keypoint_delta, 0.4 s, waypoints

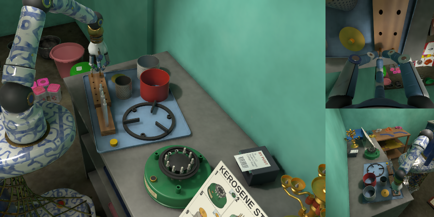R -269 968 1341, 0 100 -1, -97 0 23, 12, tips 0 -13 147, 13 7 147, -12 7 147. Base. Camera 1052, 3 68 74, 100 -4 0

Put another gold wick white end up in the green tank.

R499505500488500503512500497t500505499i496498499m504498499 B500500500
